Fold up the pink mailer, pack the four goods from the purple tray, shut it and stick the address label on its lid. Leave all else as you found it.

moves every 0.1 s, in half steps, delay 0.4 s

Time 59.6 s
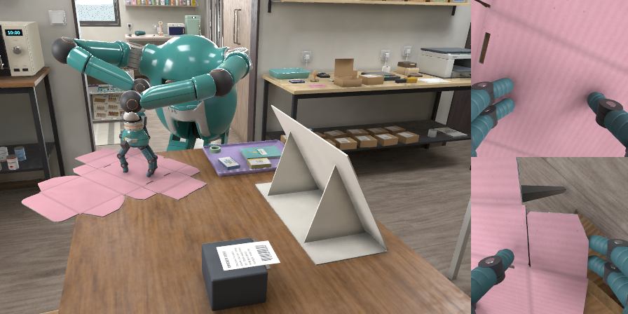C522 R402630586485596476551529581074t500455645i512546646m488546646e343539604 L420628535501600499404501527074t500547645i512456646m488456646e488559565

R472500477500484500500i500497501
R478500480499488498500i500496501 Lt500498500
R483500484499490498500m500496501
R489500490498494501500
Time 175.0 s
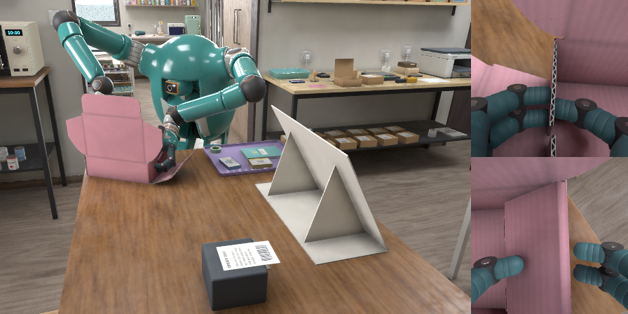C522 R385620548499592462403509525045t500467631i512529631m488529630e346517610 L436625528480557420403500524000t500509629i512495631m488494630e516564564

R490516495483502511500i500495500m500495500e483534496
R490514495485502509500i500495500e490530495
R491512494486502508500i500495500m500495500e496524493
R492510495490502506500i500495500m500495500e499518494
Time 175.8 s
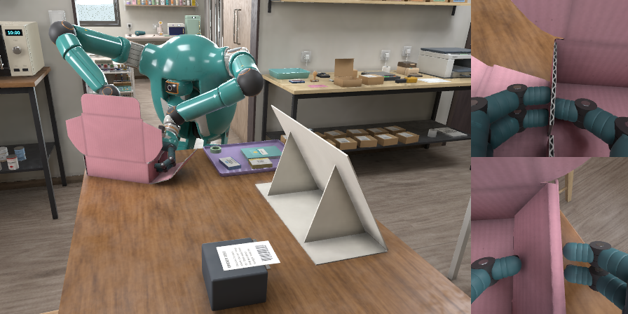C522 R381624547487584446403502526037t500465631i512519630m488520630e342527609 L436625528480556420403500524000t500509629i512495631m488494630e514559563

R495506496495500503500i500499500m500495500
R495506496495500503500i500501500m500495500
R498506497496500500500t500500501m500495500
R498504497496500500500t500503500i500497499m500499499
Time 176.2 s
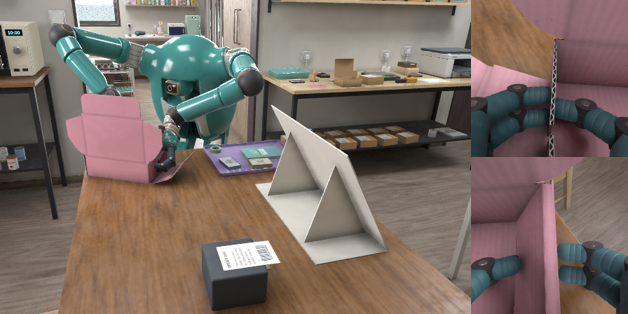C522 R381626546486580442403502526032t500466631i512514631m488514630e342528608 L436625528480556420403500524000t500509629i512495631m488494630e514559563

R498504497t500511497i500492496m500495496
R498504497498500501500t500518494i500487494m500491494 L500508500494500501500
Rt500518493i500488493m500489494
Rt500514493i500487495m500487495
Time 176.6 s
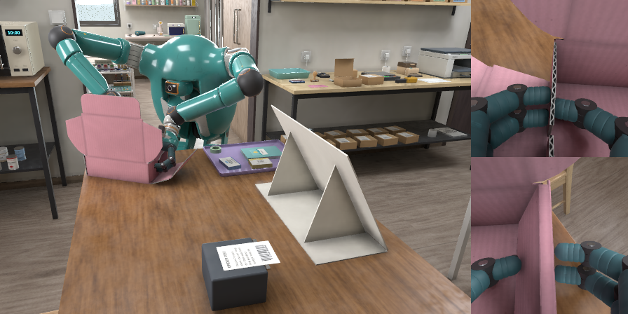C522 R380626545485578439403501526029t500465631i512513631m488510631e341530608 L436625528480556420403500524000t500509629i512495631m488494630e514559563

Rt500514493i500486495m500485495
R504500500i500486494
Rt500514494i500485494m500485494
Ri500486493m500485493
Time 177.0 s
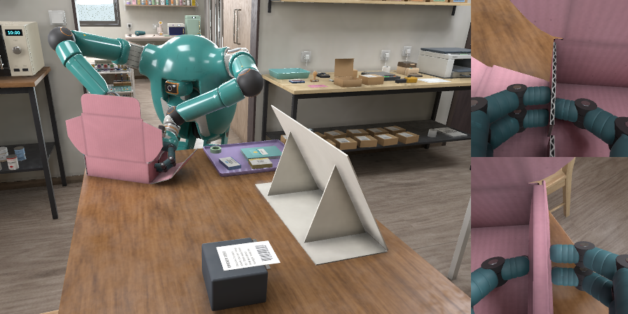C522 R379627545485577438403501526015t500475629i512507628m488507628e341531608 L436625528480556419403500524000t500509629i512495631m488494630e514559563

hold
R508504497498500501500i500486491m500485492
R510508496495500503500t500513493 L499506498
R510510494492498503500 L497504499
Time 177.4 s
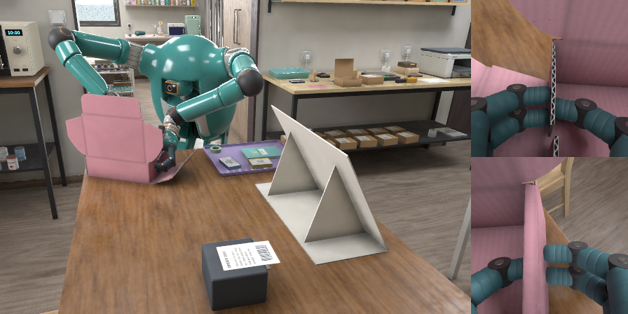C522 R378627545484577438403501526005t500480628i512502629m488502629e340531608 L436625528480556419403500524000t500509629i512494631m488494630e514559563

R512514493492498503500 L497502499
R510516494495500503500
R509518495499500503500
R507520496501498502500
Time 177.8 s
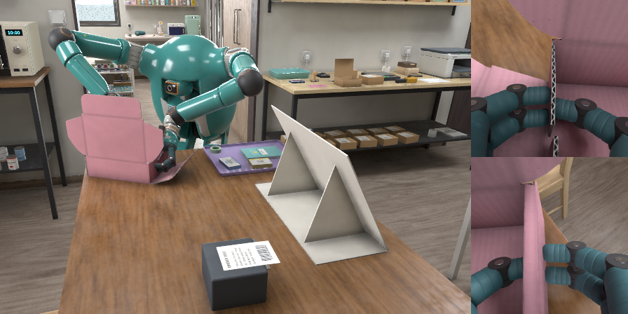C522 R378627545482575437404500527004t500480629i512501630m488501630e341532608 L437625528480556419403500523000t500509629i512494631m488494630e514559563

R507520496
hold
hold
Rt500510495i500489494m500489494
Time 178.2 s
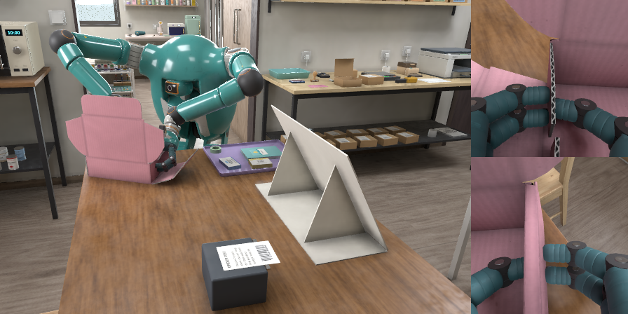C522 R379627544480572433404498527004t500480628i512501630m488501630e342534606 L437625528481555419403500523000t500509629i512494631m488494630e514559563

Rt500508496i500491495m500490495
Rt500507497i500492496m500491496
Rt500505498i500493497m500492497
R507520496m500493497
R505522497t500504499i500494497m500493497
R506520499i500494497
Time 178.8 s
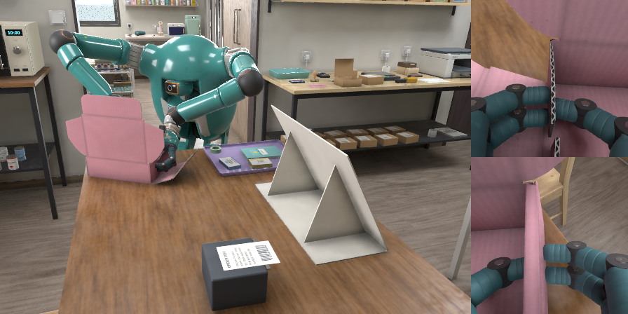C522 R379627544480572433404498526004t500480627i512501630m488501630e342534606 L437625528481555419403500523000t500509629i512494631m488494630e514559563

R504520500t500503500m500494497
R504520500i500494498
R504520500
Rt500503500
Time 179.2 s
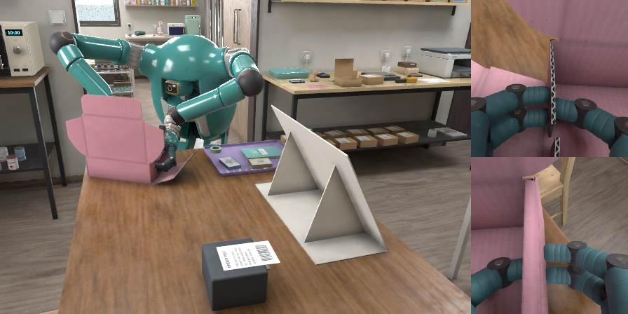C522 R379628544480572433404498526005t500480627i512501630m488502630e342535606 L437625528481555419403500523000t500509629i512494631m488494630e514559563

Rm500494498
hold
hold
R502522499
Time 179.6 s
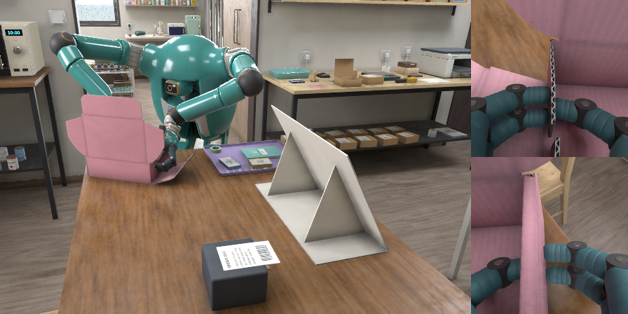C522 R379629544481572434403498526005t500480628i512501630m488502630e342535606 L437625528481555419403500523000t500509629i512494631m488494630e514559563

R502524499i500495497
R502528499t500503499
R500530500
R500534500
R500536500
hold
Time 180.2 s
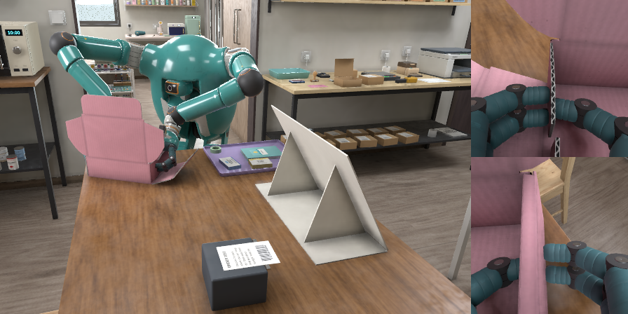C522 R379630544481573434403498526005t500480628i512501630m488502631e342535606 L437625528481555419403500523000t500509629i512494631m488494630e514559563

hold
hold
R500536500
R500538500
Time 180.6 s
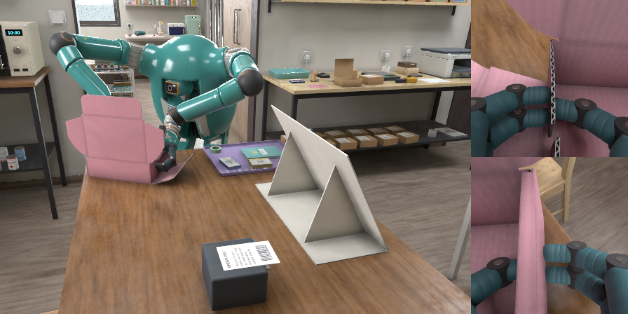C522 R379630544482574435403499525005t500479628i512501630m488501631e341536606 L437625528481555419403500523000t500509629i512494631m488494630e514559563

R500540500
R500540500
R500540500
hold
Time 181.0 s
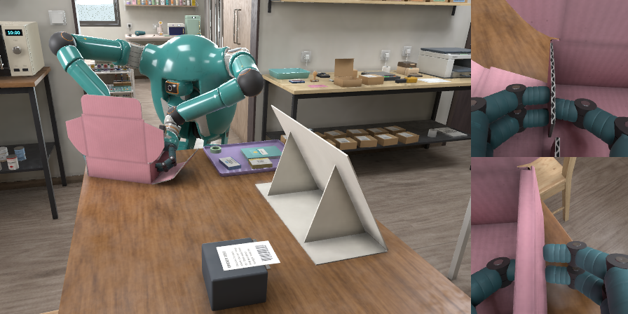C522 R379630544483574435403500525005t500479628i512501630m488501631e341536606 L437625528481555419403500523000t500509629i512494631m488494630e514559563

hold
hold
hold
hold
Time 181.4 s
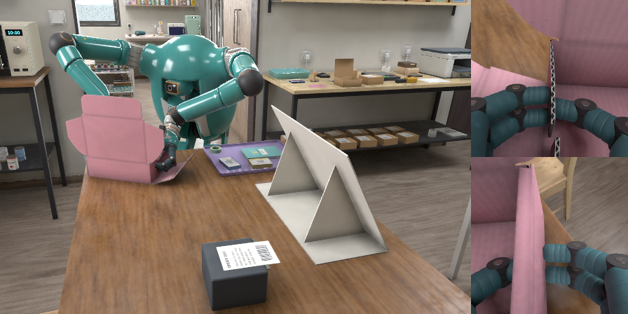C522 R379631544484575436403500524005t500479628i512501630m488501631e341536607 L437625528481555419403500523000t500509629i512494631m488494630e514559563

R503526501t500505499i500495498m500494497e521522477
R503516501t500510496i500491495m500490494e522512479
R502508499t500515493i500488492m500487491
R503498498t500515492i500488492
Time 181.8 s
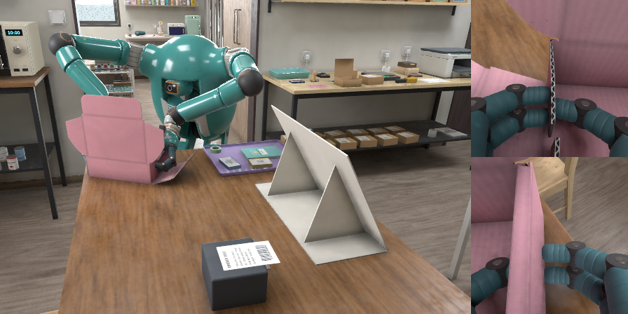C522 R379631544485575435403501524005t500478628i512500629m488501631e340536607 L437625528481555419403500523000t500509629i512494631m488494630e514559563

R503488498t500518491i500488492
R503482498
R504486495i500487491
hold
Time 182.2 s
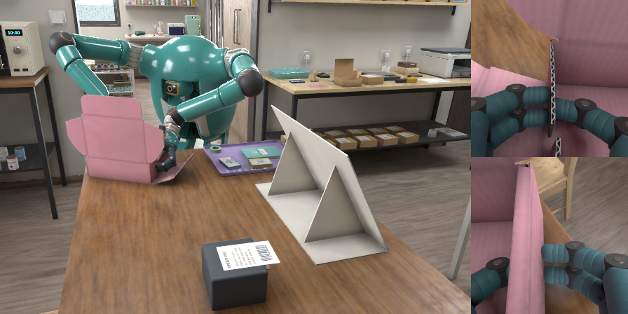C522 R379631544484575435403500524004t500479628i512500630m488500631e341535607 L437625528481555419403500523000t500509629i512494631m488494630e514559563

hold
hold
hold
hold
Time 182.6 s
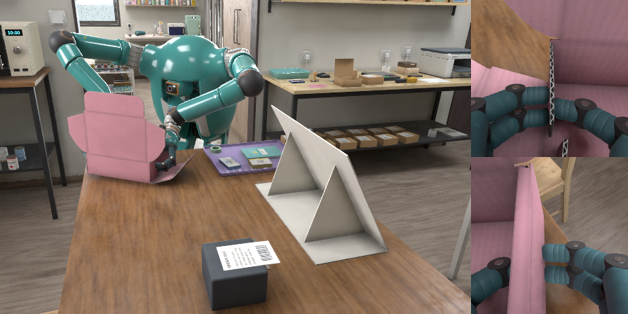C522 R379628544482573435403498525004t500479629i512500630m488501631e341534607 L437624528480554418403499523000t500509629i512493630m488494630e514559563

hold
R509500495 L497504502
R513502494
R515504493 L497502502
R513506494 L496500505
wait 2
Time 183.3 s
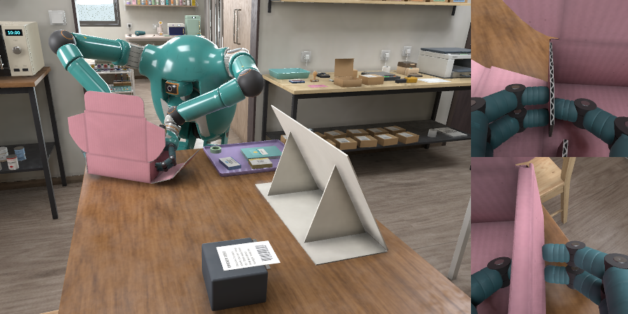C522 R379629544482573434403498525004t500480629i512500631m488501631e342534606 L437624528480554418403499523000t500509629i512493630m488494630e514559563

hold
hold
hold
hold
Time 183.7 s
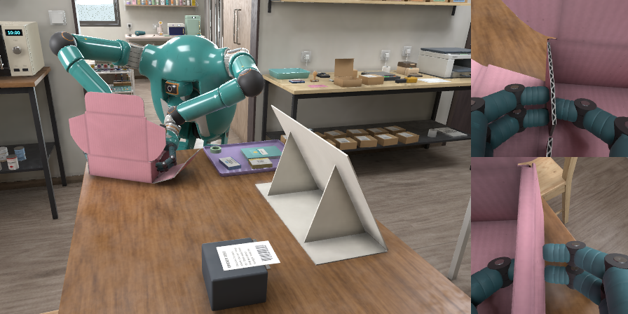C522 R380630544482573434403498525004t500480629i512501631m488500631e342535605 L437624528481554418403500523000t500509629i512493630m488494631e514559563

Rt500515492i500487491m500488491
Rt500513494i500490493m500490493
Rt500511495i500491494m500491494
Rt500509496i500492495m500492495
R504502495t500508496i500493495m500493495
R504504495t500508497i500493496
R502506496t500507497i500494496m500494495
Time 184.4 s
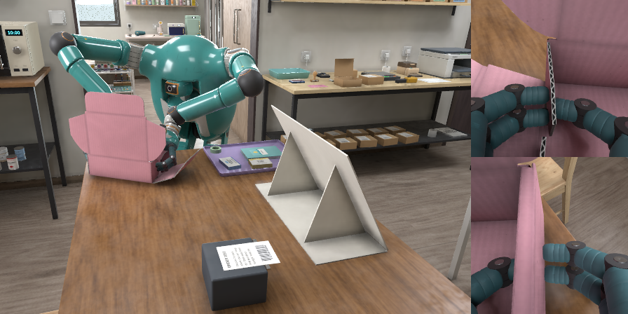C522 R380630544482573434403498525004t500480629i512501631m488500631e342535605 L437624528481554418403500522000t500509629i512493630m488494631e514559563

R502510496m500494496
R502512496
R501514497m500495496
R501516497i500494497
R502518499t500506498m500495497
hold
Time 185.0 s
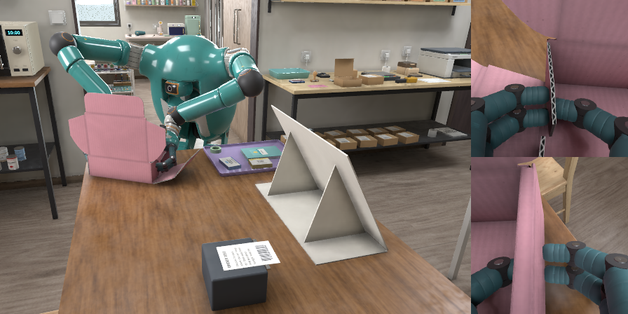C522 R380630544483573434403499524005t500479629i512501630m488501631e342536606 L437624528481554418403500522000t500509629i512493631m488494631e514559563

hold
Ri500495498
hold
hold
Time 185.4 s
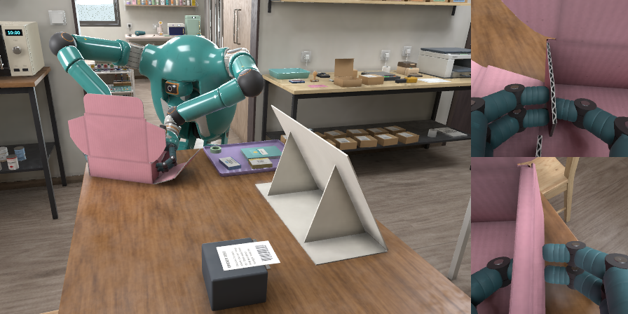C522 R380631544484574435403500524005t500479629i512501630m488501631e342536606 L437624528481554418403500522000t500509629i512493631m488494631e514559563

R500520500i500495497
R500524500
R500528500
R498530501
R498534501
R498536501
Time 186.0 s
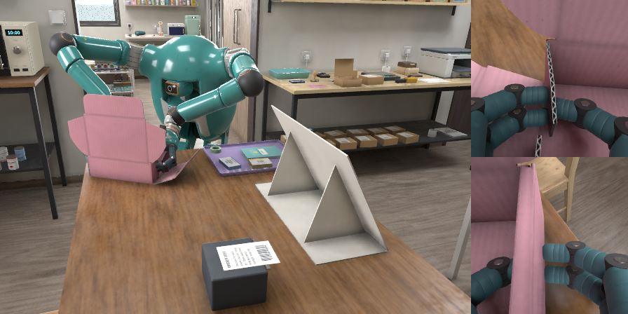C522 R380631544484574435403500524005t500479629i512501631m488501631e342536606 L437624528481555418403500522000t500509629i512493631m488494631e514559563

hold
hold
hold
R498538501e525530475
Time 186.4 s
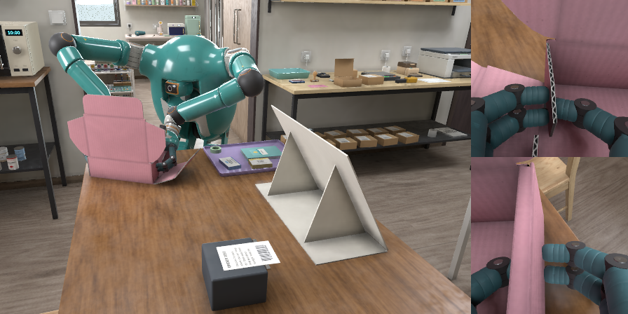C522 R380631544485574435403501523005t500479629i512500630m488500631e341536606 L437624528481555418403500522000t500509629i512493631m488494631e514559563

R498542501
hold
hold
hold
hold
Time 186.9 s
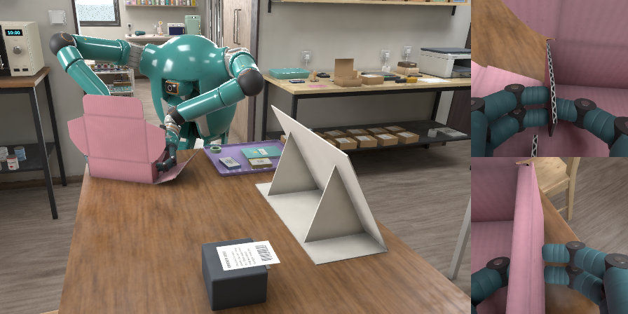C522 R380631544485575435403501523005t500479629i512500630m488500631e341536606 L437624528481555418403500522000t500509629i512493631m488494631e514559563

R498532501t500508497i500494497m500494497
R498524501t500513494i500491495m500491494
R498516501t500518491i500488492m500487491
R498508501
R498500501i500488491 Lm500510494
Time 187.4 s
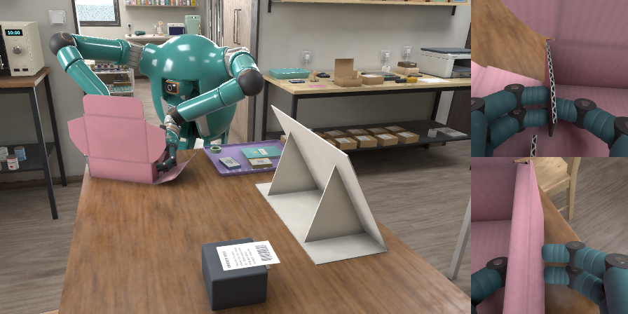C522 R380632544486575435403502523005t500478629i512500630m488500630e341536606 L437624528481555418403500522000t500509629i512492631m488494631e514559564

R499494498
R501486497
R501482497
hold
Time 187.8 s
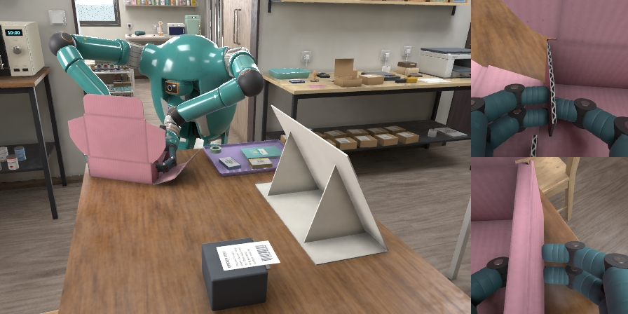C522 R380631544485574435403500523004t500479629i512500630m488500631e341536606 L437624527481555418403500522000t500509629i512493631m488494631e514559564

hold
R504498495
hold
hold
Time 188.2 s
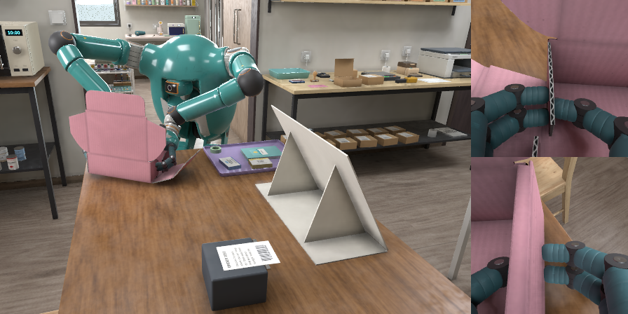C522 R379628544482573434403498525004t500479629i512500630m488500631e341535606 L437624528481554418403500523000t500509629i512493630m488494631e514559564

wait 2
R509500495 L496502505
R513502494 L496500505
R515504493 L494498506
R510504494e518504487 L494498506
R509502495e516502488 L493498507
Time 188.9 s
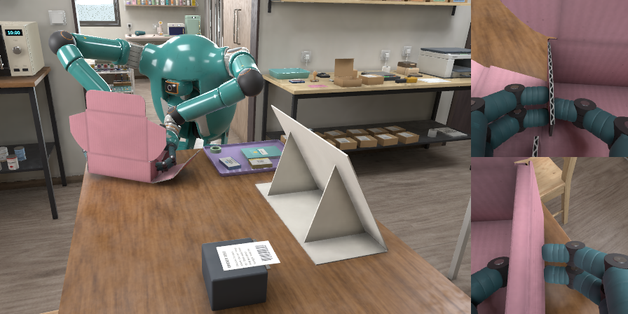C522 R379628544482573434403498525004t500479629i512500630m488500631e341534606 L437624528481554418403499523000t500509629i512493630m488494631e514559564

Re514498492
hold
hold
hold
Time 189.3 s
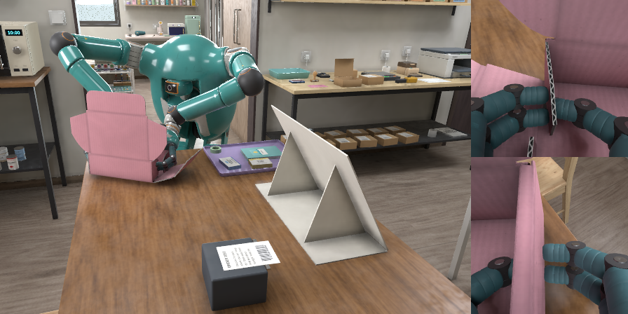C522 R381630544482573434403498525004t500480629i512501631m488500631e343535605 L437623527481554418403500522000t500509629i512492630m488494631e514558564

Rt500514492i500489493m500489491
Rt500512494i500491495m500490493
Rt500510495i500492495m500492493
Rt500509496i500493496m500492494
R504502495t500508496m500493494
R504506495i500494497m500493495
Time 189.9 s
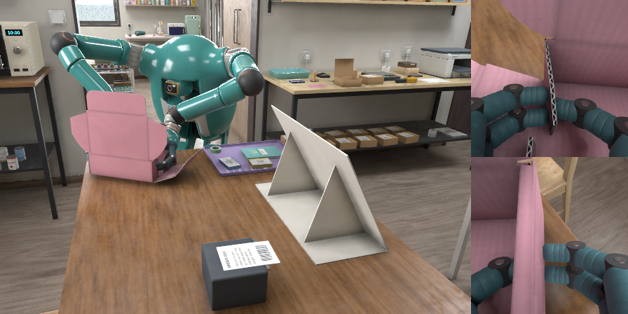C522 R381630544482573434403498525004t500479630i512501631m488501631e343535605 L437623527481554418402500522000t500509629i512492630m488494631e514559563

R502508496t500507496
R503510498t500507497m500494496
R503512498
R503514498t500507497i500495497
R502518499 Li500516489m500511493
R502518499
R502518499m500495497
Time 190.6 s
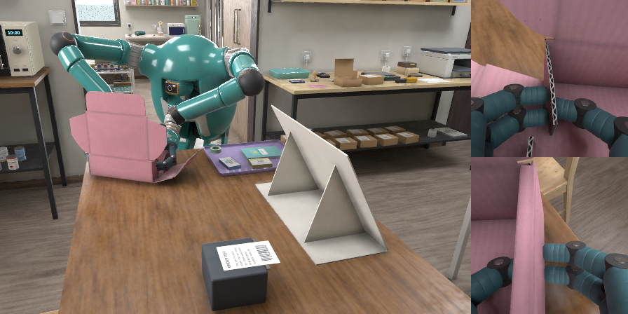C522 R381630544483573434403499524005t500479629i512501631m488501631e343535605 L437623527481554418402500522000t500509629i512492630m488494631e514559563

hold
hold
R500520500t500506497
R500522500
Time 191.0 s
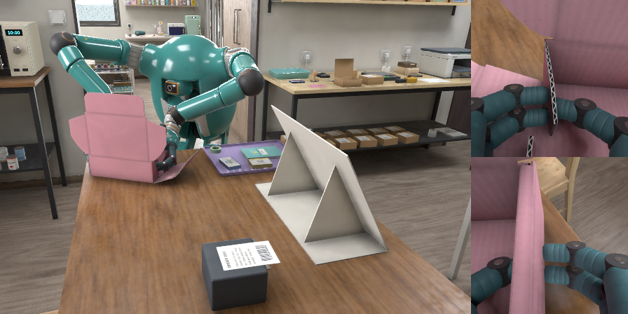C522 R381631544484574435403500524005t500479629i512501631m488500631e343535605 L437623528481554418403500522000t500509629i512492631m488494631e514559563

R500526500
R500528500
R498532501
R498534501
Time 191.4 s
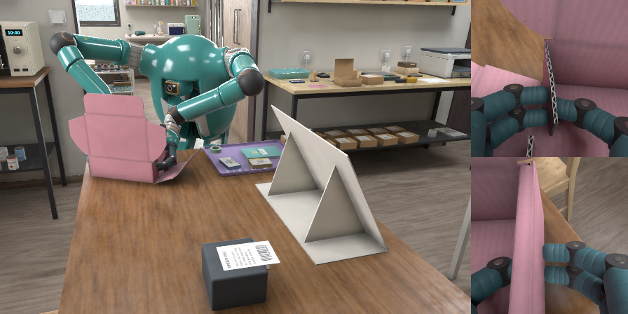C522 R381631544484574435403500524005t500479629i512501631m488500631e342535605 L437623528481554418403500522000t500509629i512492631m488493631e514559563

hold
hold
hold
R498534501
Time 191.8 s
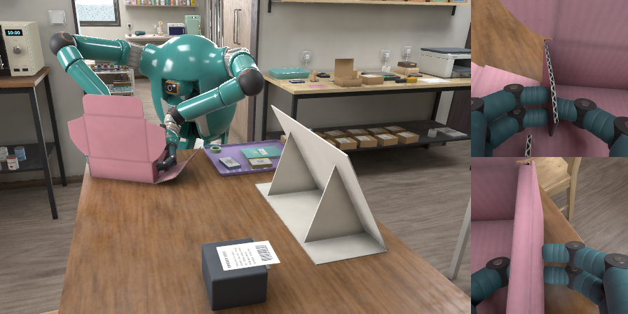C522 R381631543486575435403501523005t500478629i512500630m488500631e342536606 L437623528481554418403500522000t500509629i512492631m488493631e514559563

R498536501
R498540501
hold
hold
R498540501
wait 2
R498532501t500511496i500493496m500493496
R498524501t500516492i500489493m500489492
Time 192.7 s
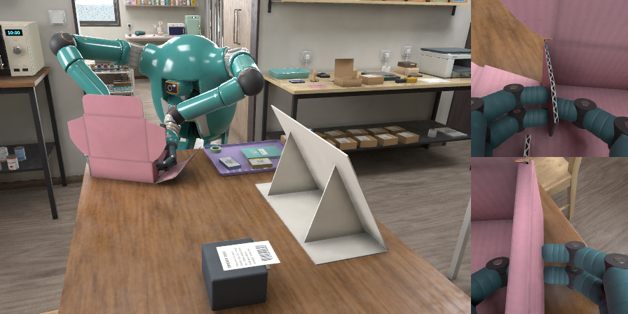C522 R381632543486575436403502523005t500478629i512500630m488500630e342536606 L437623528481554418403500522000t500509629i512492631m488493631e514559563

R498516501t500518491i500487492m500487491
R498508501
R498502501
R500494500t500518490i500488491e517502485
R500488500e514496492
R502486496e510494494
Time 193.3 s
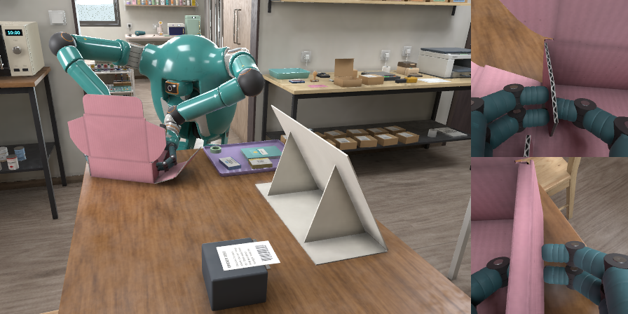C522 R381631544485575436403501523004t500479629i512500630m488500631e342536606 L437623528481554418403500522000t500509629i512492631m488493631e514559563

R504490495e510496494
Re510494494 L496502505500502500500
hold
R505496497 Li500516490
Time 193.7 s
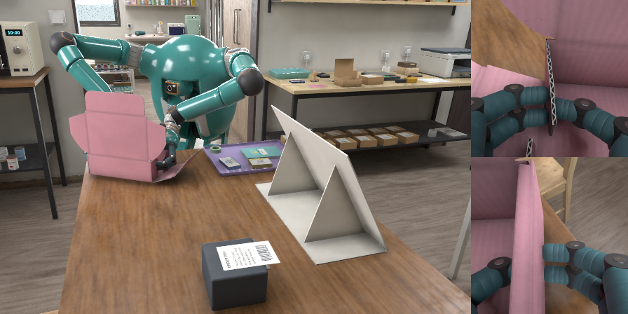C522 R380629544482573434403499525004t500479629i512500631m488500631e342535606 L437623528481554418403500523000t500509629i512492630m488494631e514558563

hold
hold
hold
R505502497t500509496i500493496m500493495 L493504504
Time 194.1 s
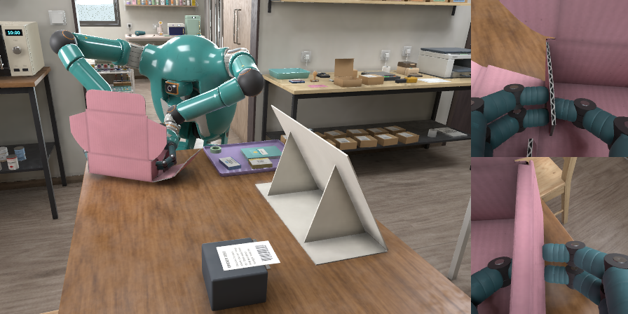C522 R380629544481573434403498525004t500479629i512500631m488500631e343534605 L437623528481554418403500522000t500509629i512492630m488494631e514559563

R505506497t500501500i500499500m500499500
Rt500498500i500501500m500501500
Rt500497500i500503500m500503500 L496504505
Rt500496499i500504499m500504499
Rt500494500i500512499m500512499
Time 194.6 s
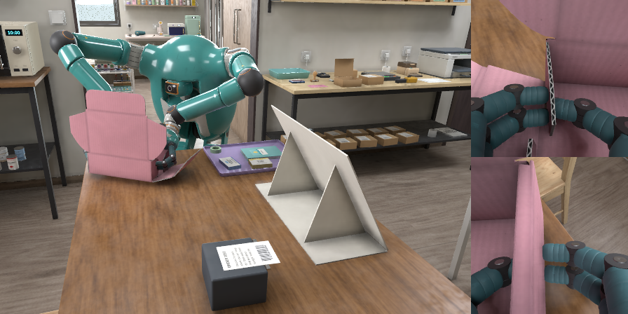C522 R380629544481573434403498525004t500479630i512500631m488500632e343534605 L437623528481554418402500522000t500509629i512492630m488494631e514559563

Rt500498499i500516498m500516498
Rt500503500i500512500m500512499
R502502499t500507500i500506501m500506500 Lt500486489i500515491m500512493
Rt500508500i500501501
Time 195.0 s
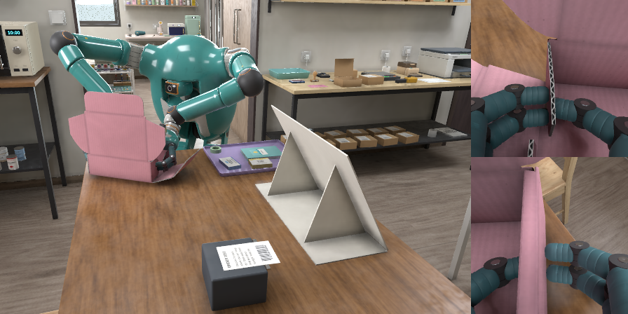C522 R380629544481573434403498525012t500475630i512504631m488504632e343534605 L437623528481554418403500522000t500509629i512493631m488494631e514559563

hold
hold
Rt500503500m500499500
hold
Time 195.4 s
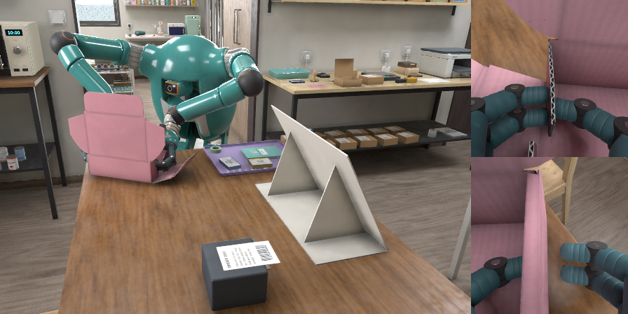C522 R381629544482572434403498525024t500476630i512517630m488517630e343534605 L437623528481554418403500522000t500509629i512493631m488494631e514559563

R501504497
R499508498t500502499 L496502505
R500510500
R500514500
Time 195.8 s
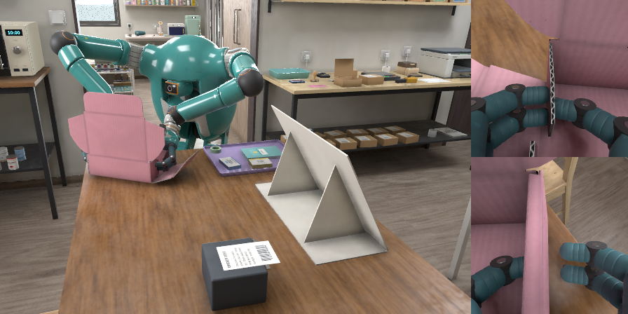C522 R381629544482573434403498525019t500481630i512517631m488517631e343534605 L437623528481554418403500523000t500508629i512493631m488494631e514559563

R500516500t500502499
R498520501
R498522501
R498524501
